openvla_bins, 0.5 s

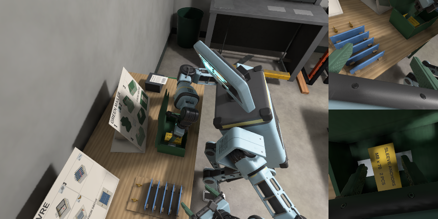R 46 141 1093, -36 56 75, 21 -74 65, 66. L 125 341 766, -48 -20 85, 83 -40 38, 110. Base. Camera 1833, 2 -65 -76

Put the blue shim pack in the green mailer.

130 106 103 128 128 128 153 128 128 128 128 128 128 255 128 128 128
